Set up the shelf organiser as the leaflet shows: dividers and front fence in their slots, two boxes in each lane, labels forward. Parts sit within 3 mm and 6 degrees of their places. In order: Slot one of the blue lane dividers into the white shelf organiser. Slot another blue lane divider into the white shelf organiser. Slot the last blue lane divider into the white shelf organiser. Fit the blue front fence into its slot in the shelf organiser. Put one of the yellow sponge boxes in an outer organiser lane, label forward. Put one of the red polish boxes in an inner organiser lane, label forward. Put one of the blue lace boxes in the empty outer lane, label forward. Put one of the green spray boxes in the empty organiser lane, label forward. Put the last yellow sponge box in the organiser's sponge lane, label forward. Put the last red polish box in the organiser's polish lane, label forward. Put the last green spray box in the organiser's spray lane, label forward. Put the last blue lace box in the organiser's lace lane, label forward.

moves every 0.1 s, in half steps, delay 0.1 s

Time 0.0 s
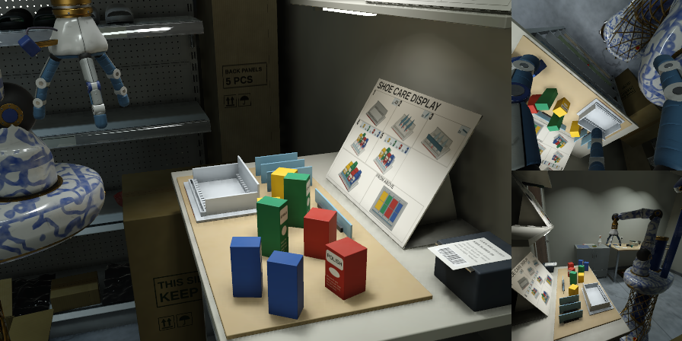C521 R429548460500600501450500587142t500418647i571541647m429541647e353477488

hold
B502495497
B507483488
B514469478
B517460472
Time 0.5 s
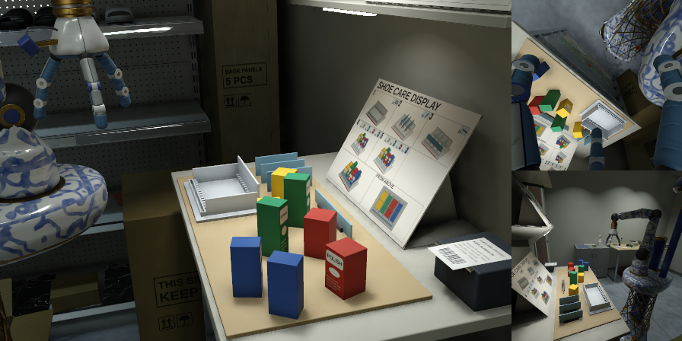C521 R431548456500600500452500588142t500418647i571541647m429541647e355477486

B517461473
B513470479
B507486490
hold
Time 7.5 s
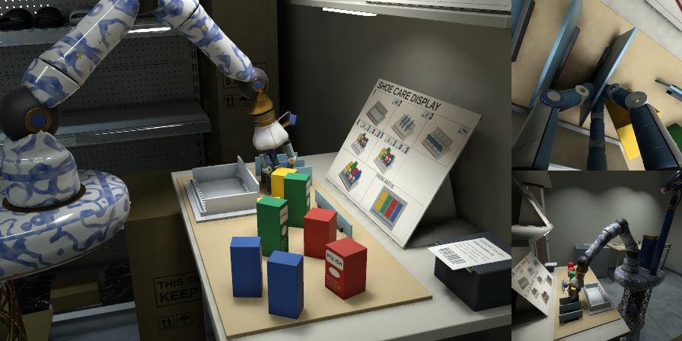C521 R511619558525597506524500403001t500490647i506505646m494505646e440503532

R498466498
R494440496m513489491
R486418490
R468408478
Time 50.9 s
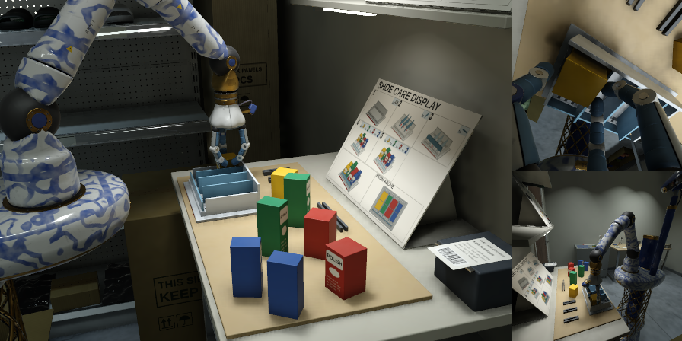C521 R478608563498600500527501404048t500434647i512508646m487508646e429492528

R502488494t500499500
R502476494t500499500
R502462492
R510444478
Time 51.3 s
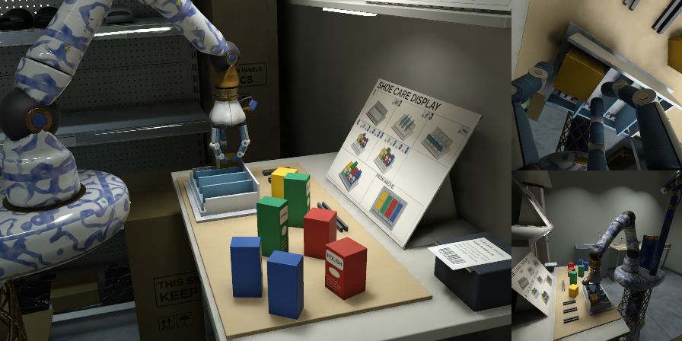C521 R478605562498600501527501404048t500434647i512508646m487508646e428491527

R520434458500498498500i501500500
R534450430502496496500t500501500i501500501m500500501
R543474408502494496500
R549492394502494496500
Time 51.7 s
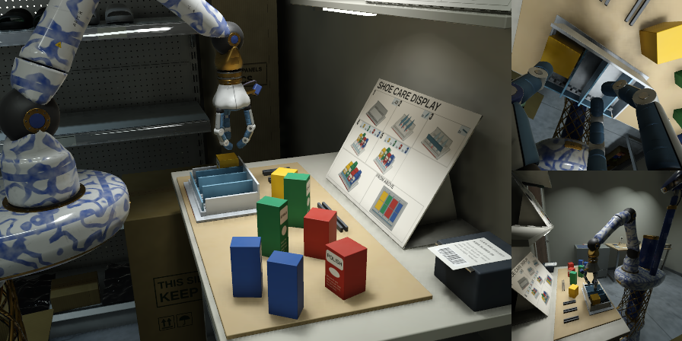C521 R483594551500600502529502404049t500434647i513508646m487508646e424485520

R553498390502494496500
R551500388502494496500
R553500388500492494500
R553500388500492494500
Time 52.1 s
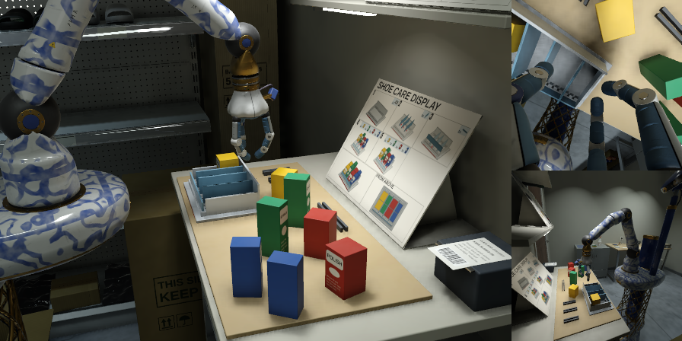C521 R495593528503600504534503406048t500434647i513508647m487508647e427484510

R551500388502494494500
R551500388502494494500
R551500388502492494500
R551502390502492494500
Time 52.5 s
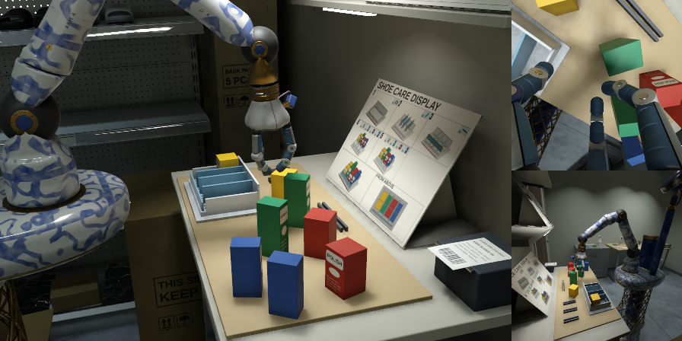C521 R506593504507600506539502408048t500434647i513508647m487508647e433486502

R553500390502494494500
R553500388500494494500e534524444
R551500388500494494500
R551500388502494492500
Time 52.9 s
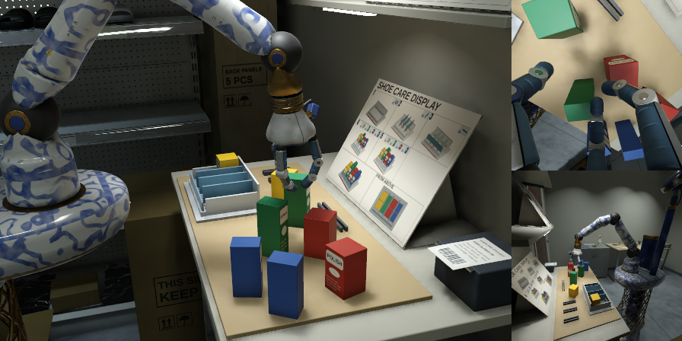C521 R517593481510599507544502410048t500434647i513508647m487508647e440490491

R551500390502494492500
R551502388500494494500
R551504390500494494500
R549518396502494492500
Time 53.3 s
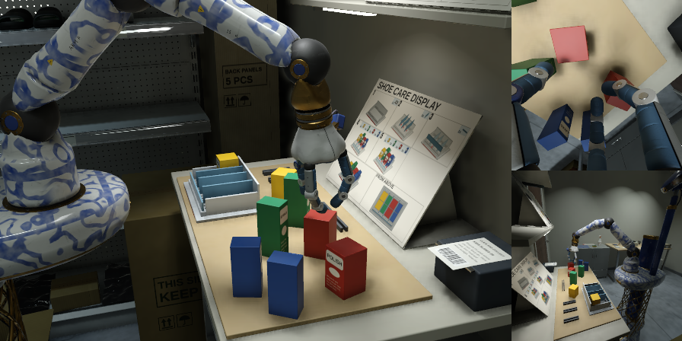C521 R528594457514599509548502412048t500434647i513508647m487508647e448499478

R543532408502494492500
R532538432
R520532460498498496500
R510518484
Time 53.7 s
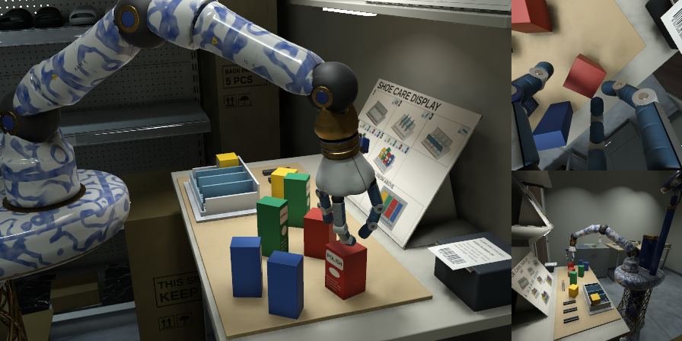C521 R536600440517598511551501414048t500434647i513508647m487508647e455512466

R502506496
R500500500500500500500
hold
hold
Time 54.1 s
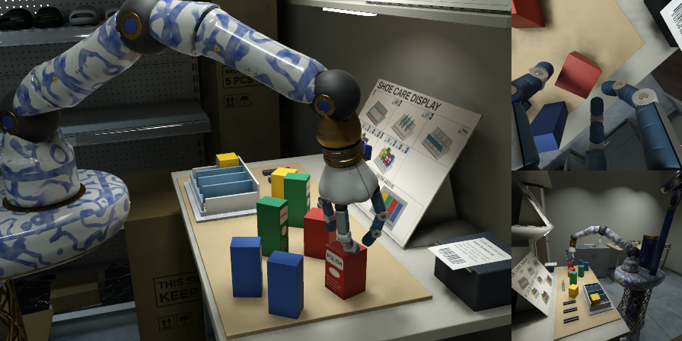C521 R537601438517598511551500414048t500434647i513508647m487508647e456515465

R500512500
R500524500
R500534500
R498534500
